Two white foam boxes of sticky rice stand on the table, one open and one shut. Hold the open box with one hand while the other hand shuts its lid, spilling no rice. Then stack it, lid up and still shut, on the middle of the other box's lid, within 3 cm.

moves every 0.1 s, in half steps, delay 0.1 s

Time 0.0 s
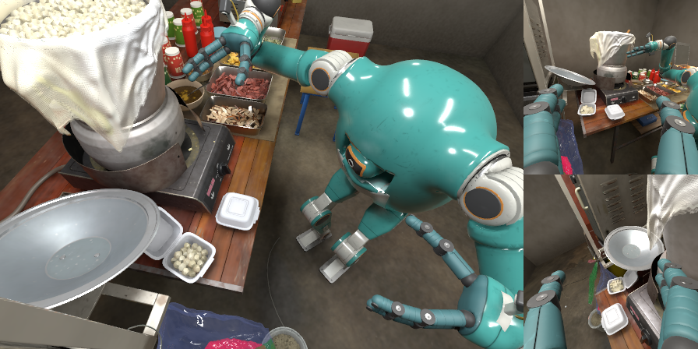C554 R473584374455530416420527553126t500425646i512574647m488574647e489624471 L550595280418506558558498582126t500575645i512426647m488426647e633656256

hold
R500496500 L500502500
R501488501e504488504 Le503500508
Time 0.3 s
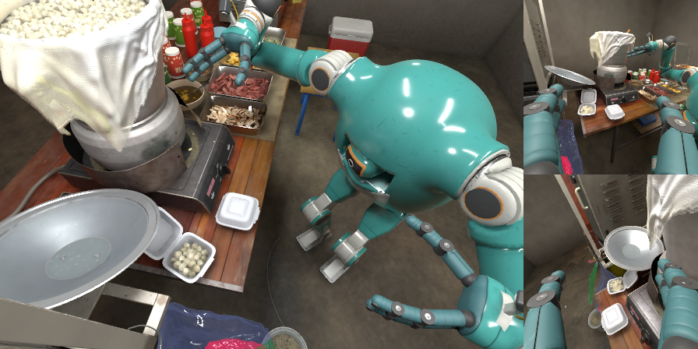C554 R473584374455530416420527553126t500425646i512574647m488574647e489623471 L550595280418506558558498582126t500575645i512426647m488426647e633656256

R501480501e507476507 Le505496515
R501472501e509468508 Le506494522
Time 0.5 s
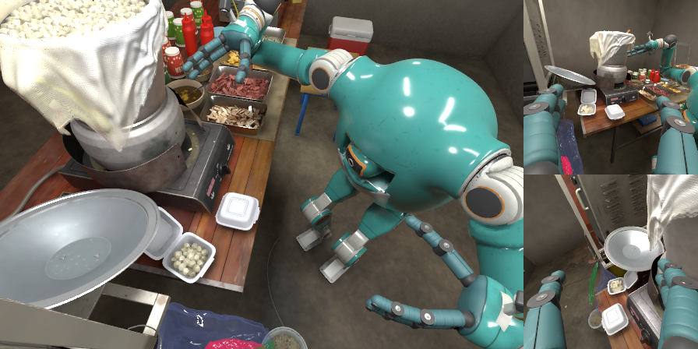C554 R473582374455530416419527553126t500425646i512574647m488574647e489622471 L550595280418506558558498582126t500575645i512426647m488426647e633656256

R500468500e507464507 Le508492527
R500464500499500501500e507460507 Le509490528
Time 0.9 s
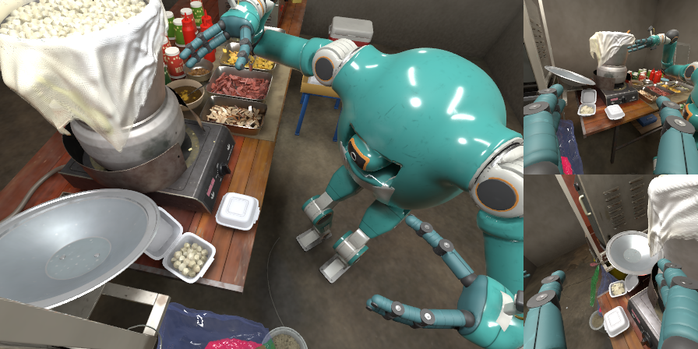C554 R473575374454529416419527553126t500425646i512574647m488574647e491614473 L550595280418506558558498582126t500575645i512426647m488426647e635654262

R500472500e506466506 Le506486525
R499480499501500499500e506474506 L500500500e506488520
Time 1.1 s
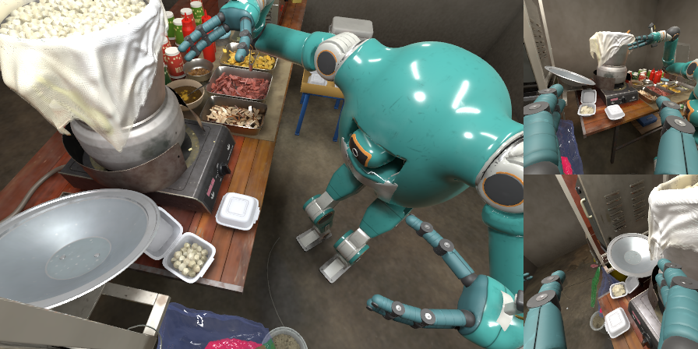C554 R473571374454529416419526553126t500425646i512574647m488574647e492608474 L550595280418506558558498582126t500575645i512426647m488426647e636652266

R499490499e504482504 L500498500e503492511
R499496499 L500498500
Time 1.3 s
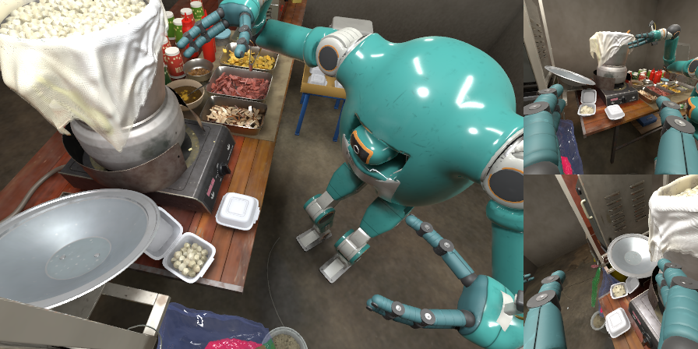C554 R473569374455530416419527553126t500425646i512574647m488574647e493606474 L550595280418506558558498582126t500575645i512426647m488426647e636652268

R499502499
hold
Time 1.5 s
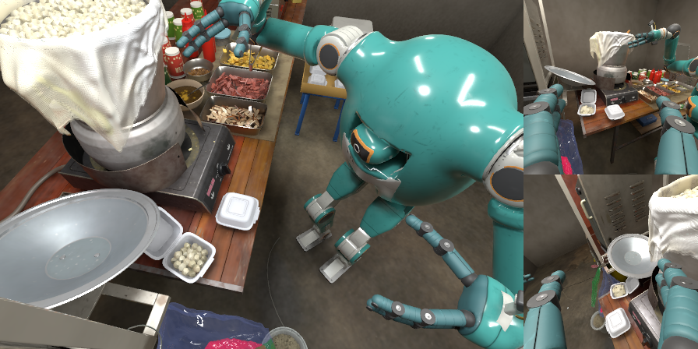C554 R473570374455530416419527553126t500425646i512574647m488574647e493606474 L550595280418507558558497582126t500575645i512426647m488426647e636652268

L500498500
hold
R499500499t500505500i500495500m500495500 L499502501
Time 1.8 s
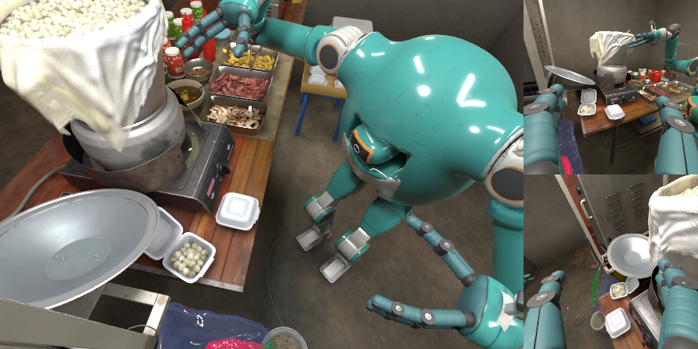C554 R473570374455530416419527553126t500425646i512574647m488574647e493606474 L550595280418507558557497582126t500575645i512426647m488426647e636652268

R496504493501500496500t500505502i500496501m500496501 L492512503497500497500
R490512485503500491500t500501500i500500499m500500499 L480528506496498493500
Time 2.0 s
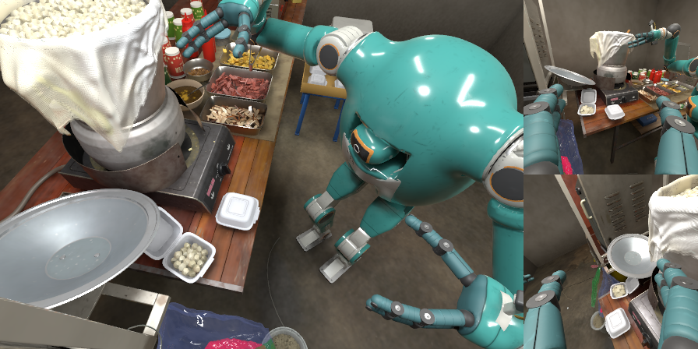C554 R472570373455531416420527553124t500429646i512570647m488570647e493606474 L549596280419508557557498582126t500575645i512426647m488426647e636652268

R482522472504502484500t500504501i500498501m500498501 L465546511493496487500
R478532460504502479500t500514503i500489503m500489503 L452562515488496483500
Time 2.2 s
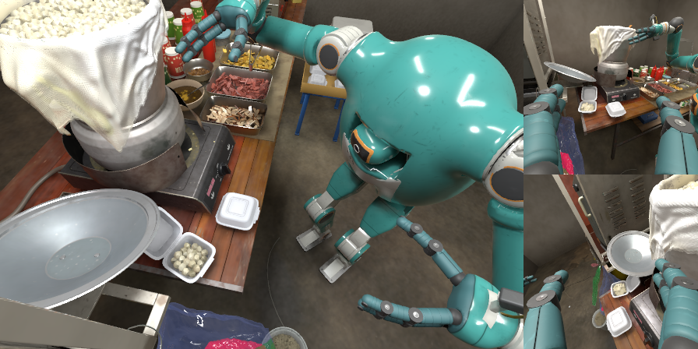C554 R471572372456533416421530553125t500429646i512571647m488571647e492605474 L547599281418511557557497582126t500575645i512426647m488426647e636652268

R479540452505502477500t500501499i500499500m500499500 L442568520488496483500
R483548448507502479500t500505501i500495501m500495501 L437570520488496483500
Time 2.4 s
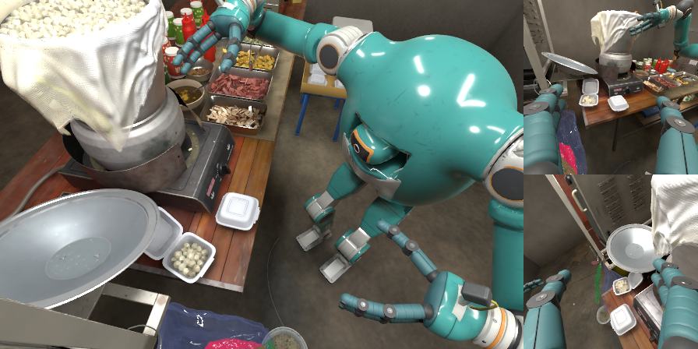C554 R469576367458538417424535555112t500436648i512565649m488565649e491601474 L541607283419519555555497583126t500575645i512426647m488426647e636652268

R489554448505500480500t500495498i500504498m500504498 L431568520488496483500
R493558449504500482500t500495498 L430566519490496485500
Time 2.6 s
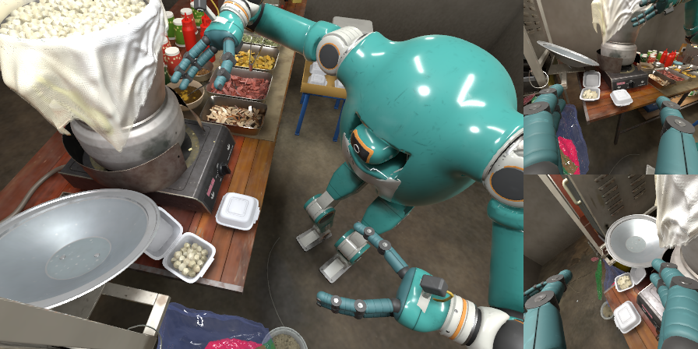C554 R467581361461543419427540556113t500435648i512565648m488565648e490595474 L534614285419526553554498584126t500575645i512426647m488426647e634652267

R499562452502502483500i500504498m500504498 L427564519491496486500
R503562453504500484500i500502499m500502499 L424562519491496486500
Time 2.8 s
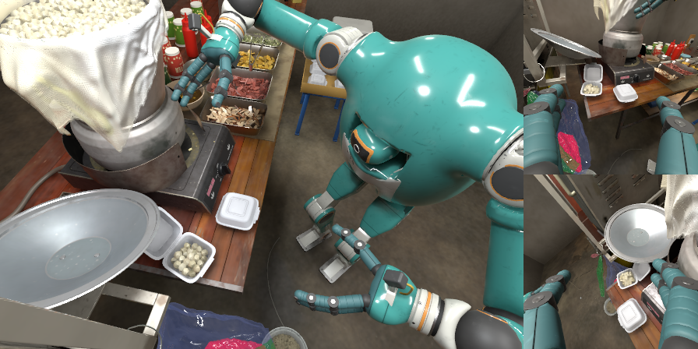C554 R467590355464548420431545557120t500431646i512568647m488568647e489587472 L524624288421534551553497585126t500575645i512426647m488426647e627652266

R507564457504500484500e481476476 L423560520491496489500
R506566462502502486500e465534461 L423560520491496489500e438510507
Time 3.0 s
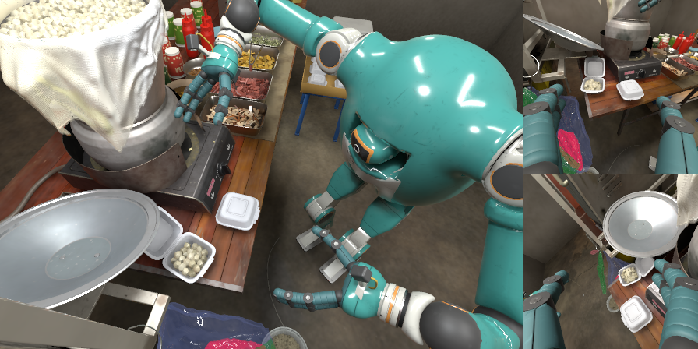C554 R467597350467551421434548558122t500430645i512569647m488569647e488583470 L516630290422539548552498586126t500575645i512426647m488426647e622652266

R510568460502500486500e459566453 L421560519491496489500e432510510
R512570462504500487500 L418558519493496487500
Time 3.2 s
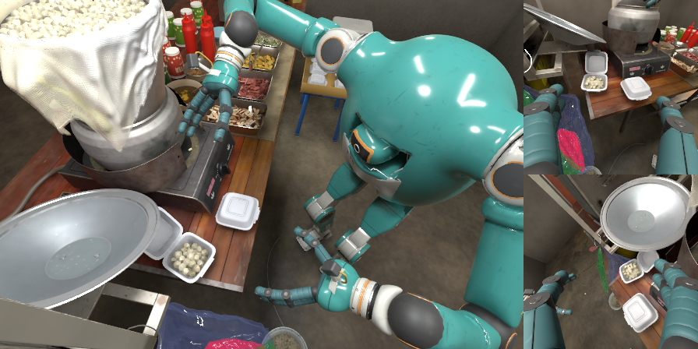C554 R468604346469553421437551559122t500430645i512569647m488569647e483590465 L507637292423544546551498586126t500575645i512426647m488426647e614654267

R513568466504500487500 L418554519493496490500
R513570469504500487500e482578458 L420556520493496490500
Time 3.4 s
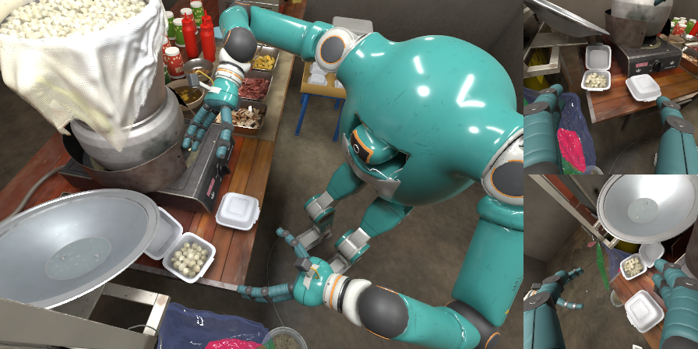C554 R470610343471555422439552559122t500430645i512569647m488569647e481593462 L501642294424547545550498587126t500575645i512426647m488426647e611654268

R509572470503500489500e490598455 L420556520493498490500
R504574470503502489500e500606453 L418554519493498490500
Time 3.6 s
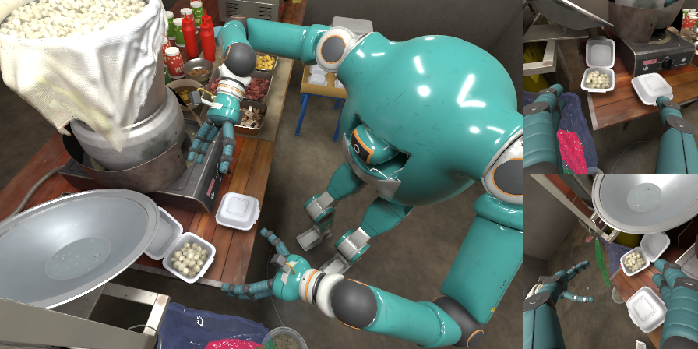C554 R471619339474558422442555560122t500430645i512569647m488569647e479607455 L490650296426552542549499587126t500575645i512426647m488426647e600654270

R496574472504502490500e510602454 L417554518494496492500
R489568473504500490500e512578464 L418552519494496492500
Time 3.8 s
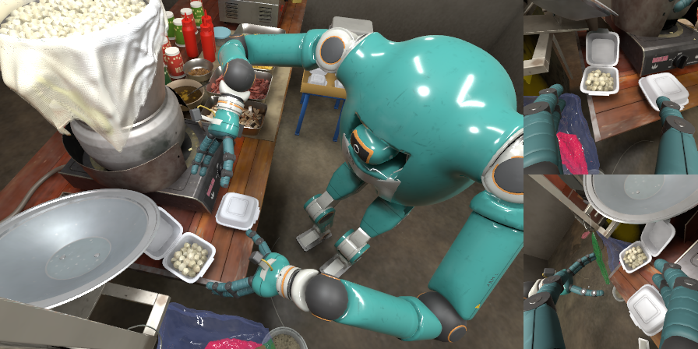C554 R471627335476560423444556561122t500430645i512569647m488569647e480618450 L481656298427556541548499588126t500575645i512426647m488426647e592653273

R482566475503500491500e511552474 L421550519494498492500
R478556476501502493500e507532481 L430544516496498493500
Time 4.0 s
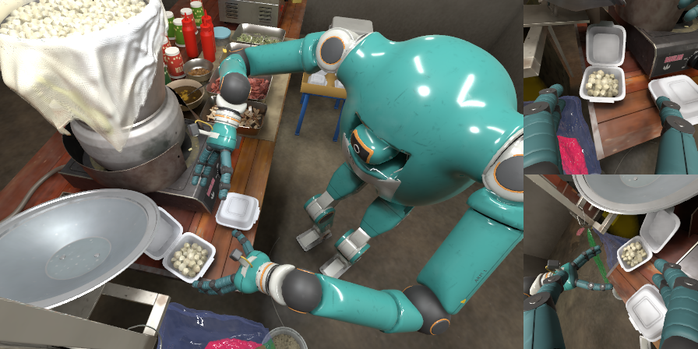C554 R469635333479561424446558562122t500430645i512569647m488569647e481624447 L472662301429559539548499588126t500575645i512426647m488426647e585652276

R481538482 L451530511496498496500
R488522489500500497500 L472520506497498497500
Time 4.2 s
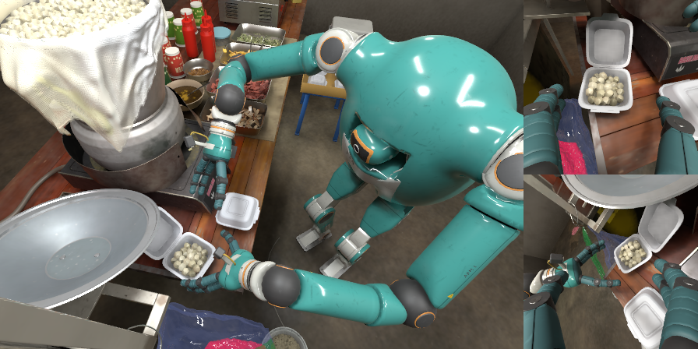C554 R467639331479562424448558562122t500430645i512569647m488569647e482626446 L467665302430561538548500588126t500575645i512426647m488426647e580650278

R496510496 L487508502499498499500
hold
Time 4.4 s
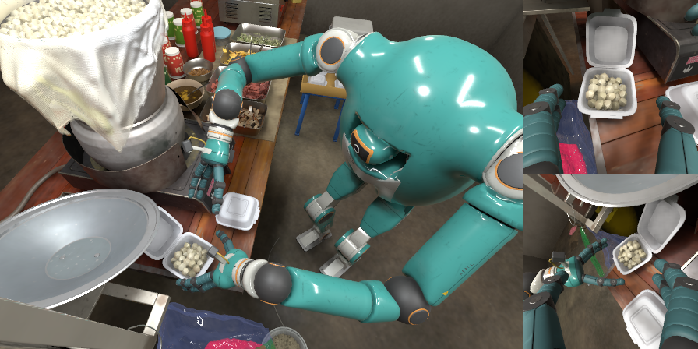C554 R467640330480562424448559562122t500430645i512569647m488569647e482627445 L465666302430561537547500588126t500575645i512426647m488426647e578650279

R500500500
hold
L500500500
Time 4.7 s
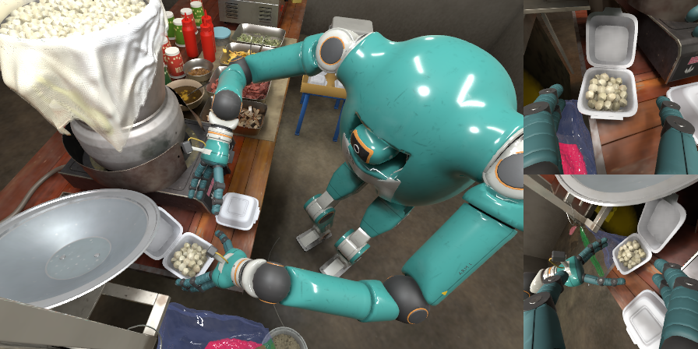C554 R467640330480562424448559562122t500430645i512569647m488569647e482627445 L465666302430562537547500588126t500575645i512426647m488426647e578650279

hold
L496506502
L492514503
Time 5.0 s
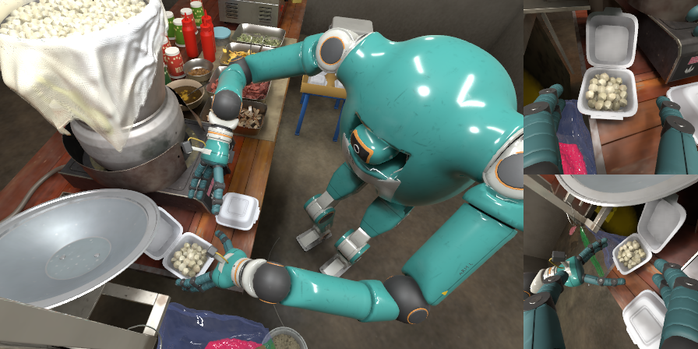C554 R467640330480562424448559562122t500430645i512569647m488569647e482627445 L465667302430562537547500588126t500575645i512426647m488426647e578650279

L486526506
L479538508500498500500
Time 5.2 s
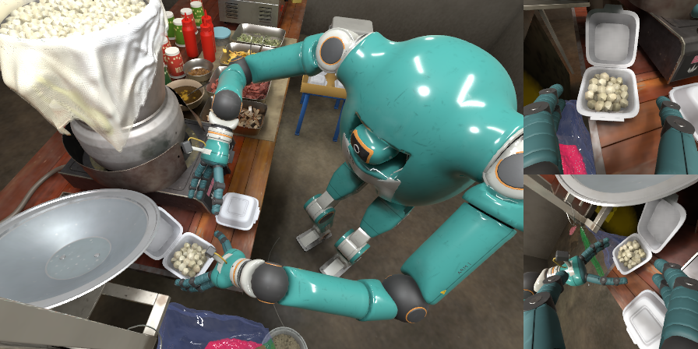C554 R467640330480562424448559562122t500430645i512569647m488569647e482627445 L464669303430562537547500588126t500575645i512426647m488426647e578650279

L475542509
L475538509
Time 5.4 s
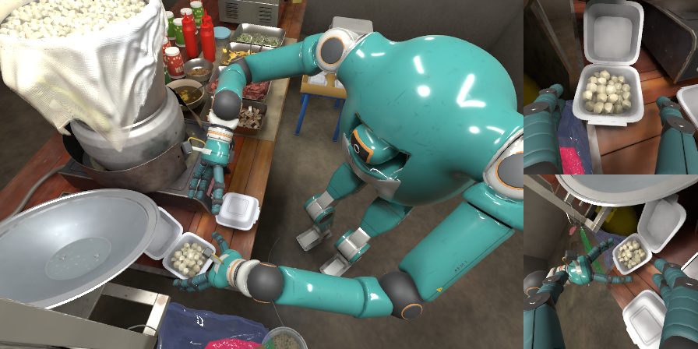C554 R467640330480562424448559562122t500430645i512569647m488569647e482627445 L461674304430562536546500589126t500575645i512426647m488426647e575650282

L480528509
L487520507
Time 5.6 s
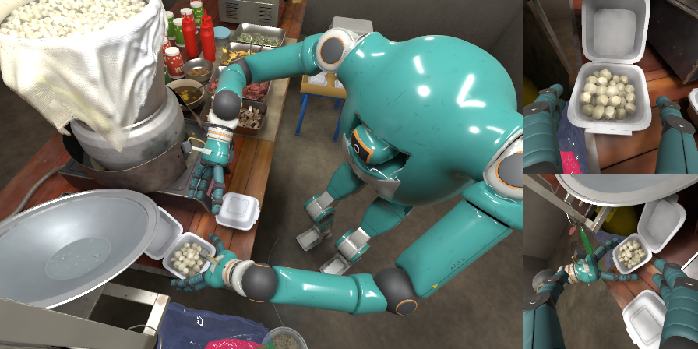C554 R467640330480562424448559562122t500430645i512569647m488569647e482627445 L458678305430562536546500589126t500575645i512426647m488426647e574650284

L494512503
hold
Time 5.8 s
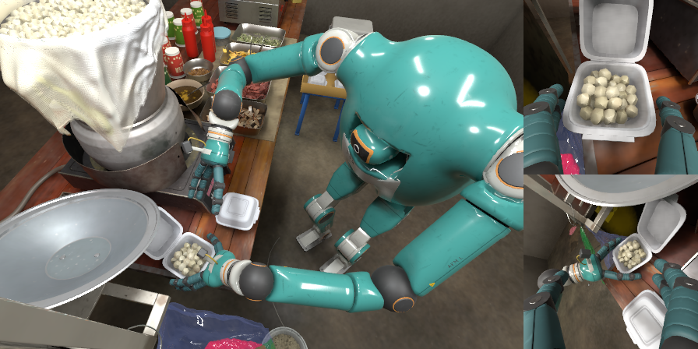C554 R467640330480562424448559562122t500430645i512569647m488569647e482627445 L458679305430562536546500589126t500575645i512426647m488426647e573650284

hold
Lt500495500i500505500m500505500
L500500500
Lt500495500i500505500m500505500
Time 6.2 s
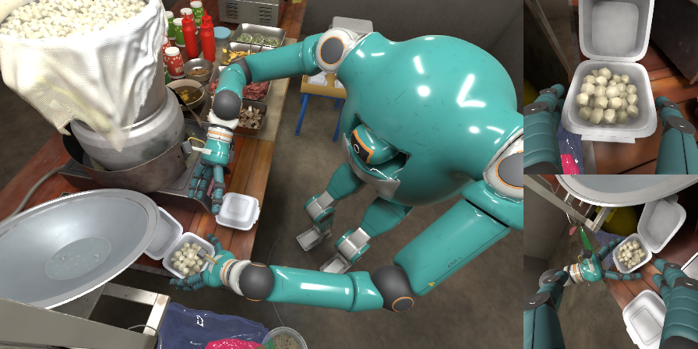C554 R467640330480562424448559562122t500430645i512569647m488569647e482627445 L458679305430562536546500589123t500571646i512431647m488431647e573650284

Lt500496500i500504500m500504500
Lt500496500i500505500m500505500
Li500504500m500504500
Lt500497500i500504500m500504500
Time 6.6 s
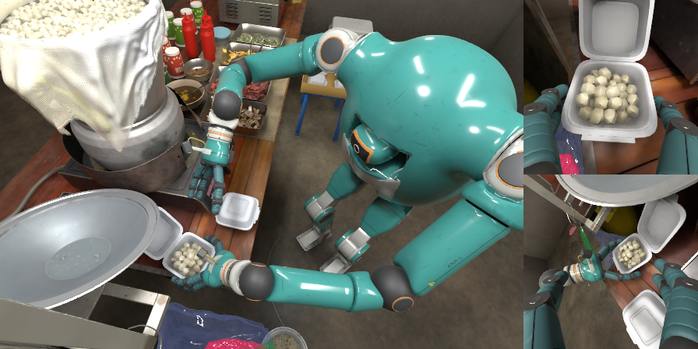C554 R467640330480562424448559562122t500430645i512569647m488569647e482627445 L458679305430562536546500589115t500567646i512435647m488435647e573650284

Li500504500m500504500
Lt500497500i500504500m500504500
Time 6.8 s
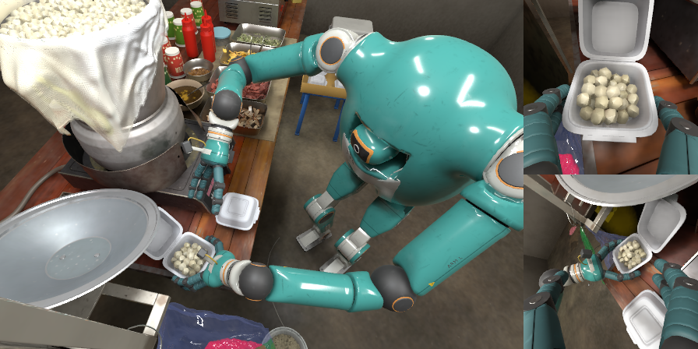C554 R467640330480562424448559562122t500430645i512569647m488569647e482627445 L458679305430562536546500589112t500565646i512437647m488437647e573650284

Lt500502500i500499500m500504500
Lt500501500i500501500m500499500
Lt500495501i500504501m500502500
Lt500488502i500508501m500505501
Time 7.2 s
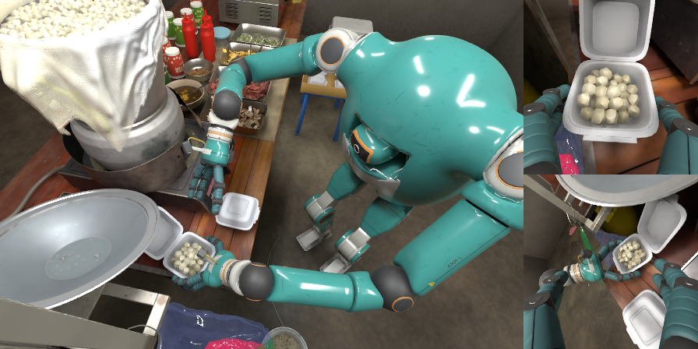C554 R467640330480562424448559562122t500430645i512569647m488569647e482627445 L458679305430562536546500589111t500566646i512438647m488439647e573650284

Lt500486502i500510501m500508501
Lt500489502
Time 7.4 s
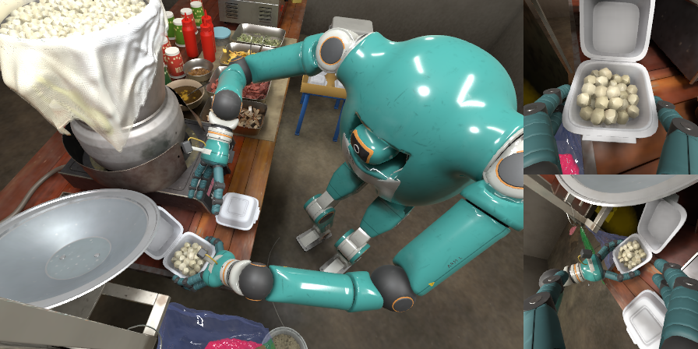C554 R467640330480562424448559562122t500430645i512569647m488569647e482627445 L458679305430562536546500589105t500562646i512438646m488442647e573650284

Lt500489501i500512501m500509501
L499500501
Li500512502
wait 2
L510498498500498500500e509510505
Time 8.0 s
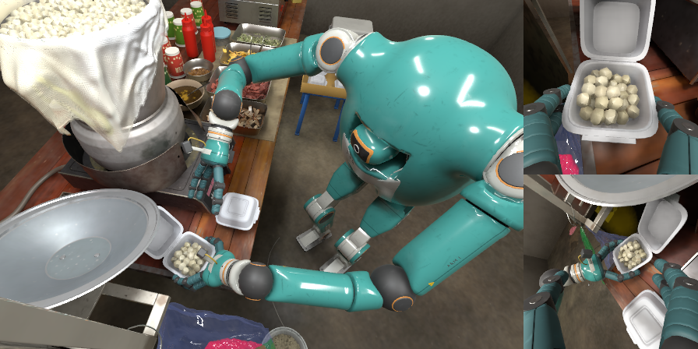C554 R467640330480562424448559562122t500430645i512569647m488569647e482627445 L457679305430562536546500589105t500562645i512438647m488442647e573650284

L520496497500494500500
L534496496500490500500
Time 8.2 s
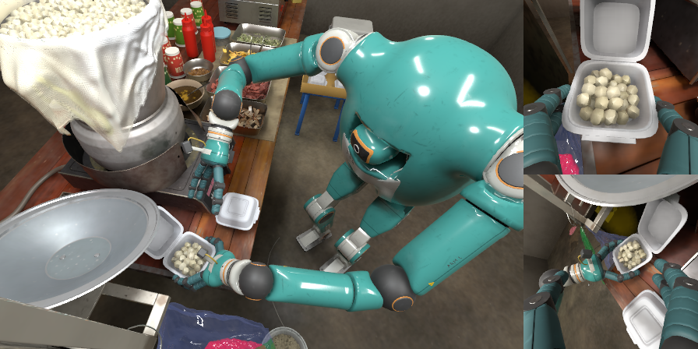C554 R467640330480562424448559562122t500430645i512569647m488569647e482627445 L458679305430562536546500589105t500562645i512438647m488442647e574650285

L545494493500488500500
L554496493500486500500
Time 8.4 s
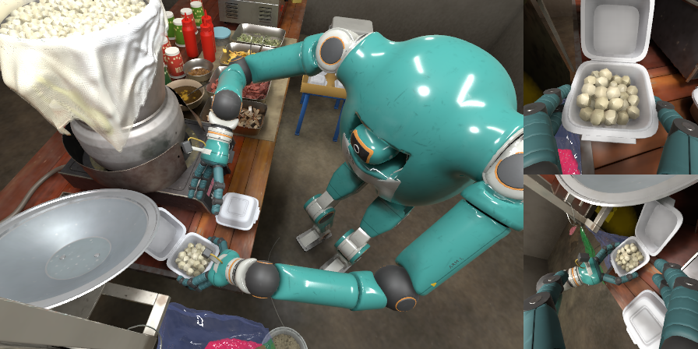C554 R467640330480562424448559562122t500430645i512569647m488569647e482627445 L463678305428562532541500591105t500562645i512438647m488442647e580654284

L556498493500484500500
L556502493500486500500
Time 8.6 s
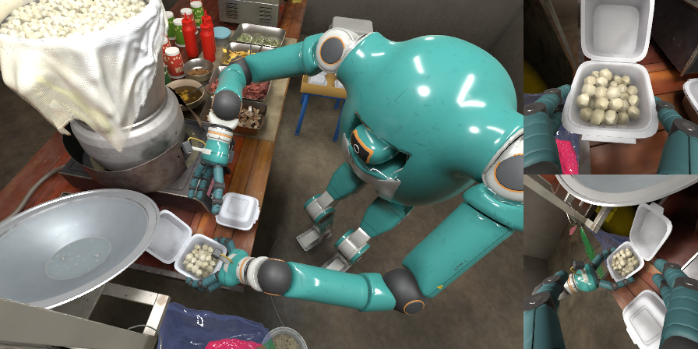C554 R467640330480562424448559562122t500430645i512569647m488569647e482627445 L469678304427562528536500593105t500562645i512438647m488442647e586658284

L551504493500486500500
L538504495500490500500
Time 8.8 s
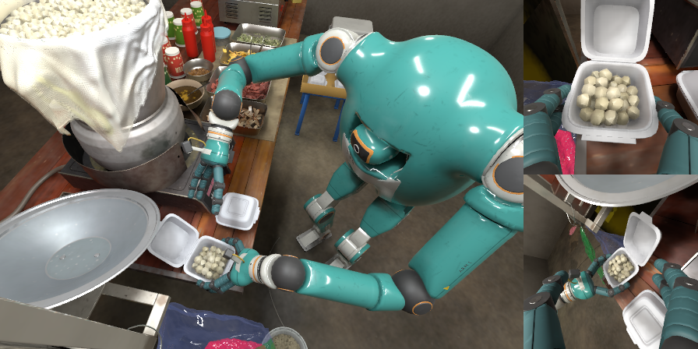C554 R467640330480562424448559562122t500430645i512569647m488569647e482627445 L473678303425562525532500595105t500562645i512438647m488442647e590659284

L524504498501494501500
hold
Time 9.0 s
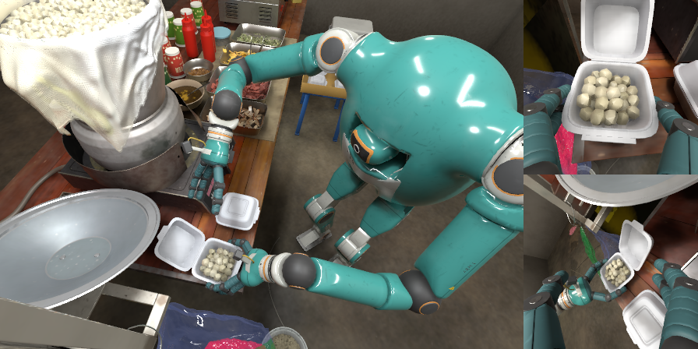C554 R467640330480562424448559562122t500430645i512569647m488569647e482627445 L478679302424562522528500596105t500562645i512438647m488442647e594661285

L503502500
hold
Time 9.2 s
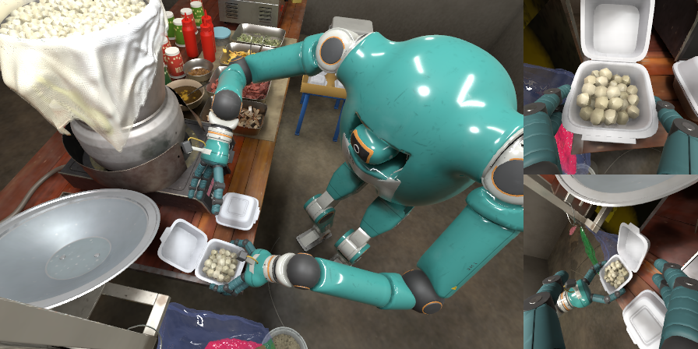C554 R467640330480562424448559562122t500430645i512569647m488569647e482627445 L479679302424561521527500596105t500562645i512438647m488442647e596662286

hold
R490506493
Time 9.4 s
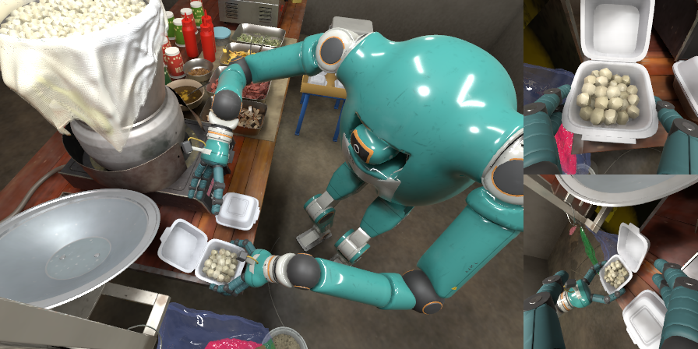C554 R467640330480562424448559562122t500430645i512569647m488569647e482627445 L479679302424561521527500596105t500562645i512438647m488442647e596662285

R477512486
R460522476
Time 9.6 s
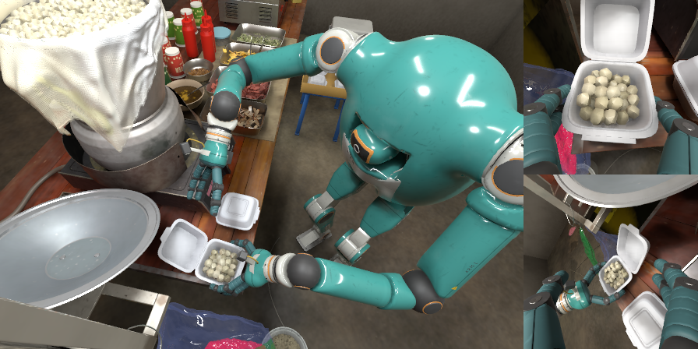C554 R464642329480562424448559562122t500430645i512569647m488569647e482628444 L479679302424561521527500596105t500562645i512438647m488442647e596662285

R444530466
R437538462
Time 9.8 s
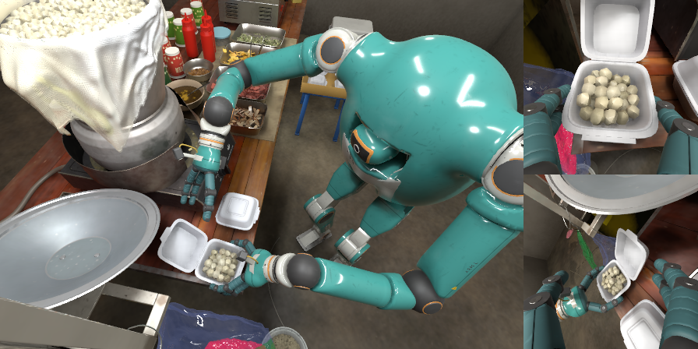C554 R459645325480562424448559562122t500430645i512569647m488569647e481629440 L479679302424561521527500596105t500562645i512438647m488442647e596662285

R435540461
R450540463
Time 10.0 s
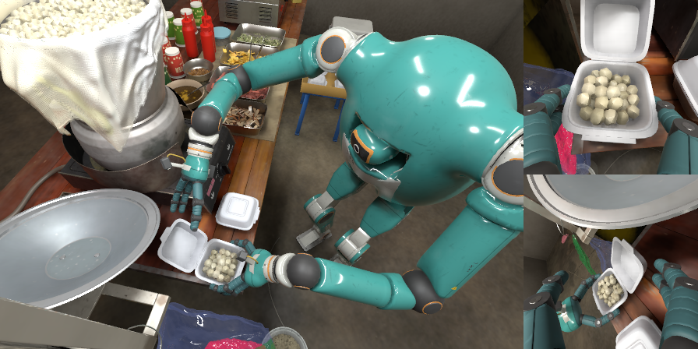C554 R451649321480562424448559562122t500430645i512569647m488569647e480630436 L479679302424561521527500596105t500562645i512438647m488442647e596662285

R467538465e498510465
R484536471
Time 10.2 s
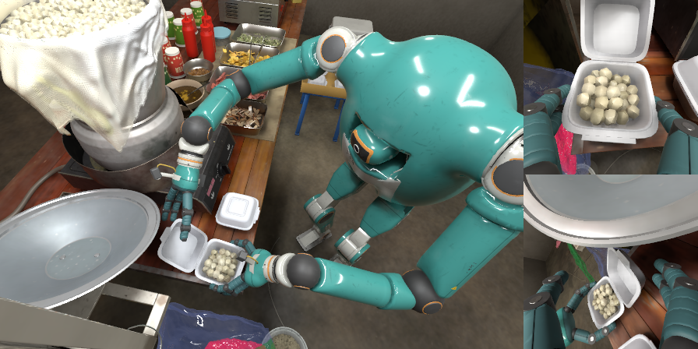C554 R448653318480562424448559562122t500430645i512569647m488569647e480631433 L479679302424561521527500596105t500562645i512438647m488442647e596662285

R495530476
R507514484
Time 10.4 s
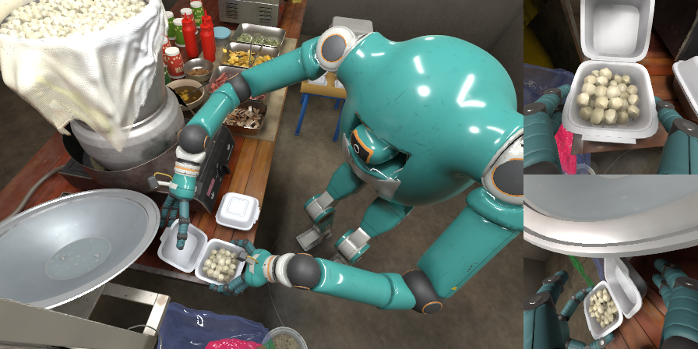C554 R447656315480562424448559562122t500430645i512569647m488569647e480632430 L479679302424561521527500596105t500562645i512438647m488442647e596662285

R514494488
R522476488
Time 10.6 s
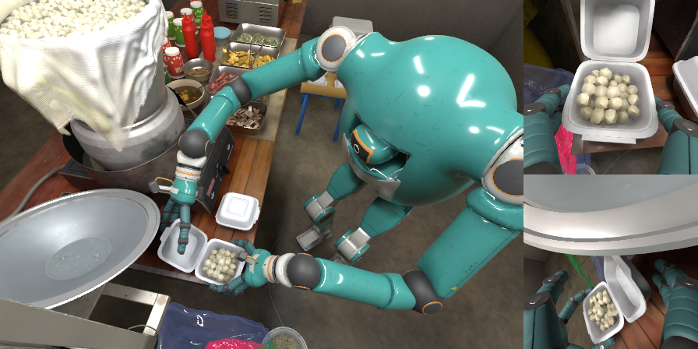C554 R448657313480562424448559562122t500430645i512569647m488569647e481634428 L479679302424561521527500596105t500562645i512438647m488442647e596662285

R529462487t500497500i500504500m500504500
R534454482500502500500t500495500i500505500m500505500
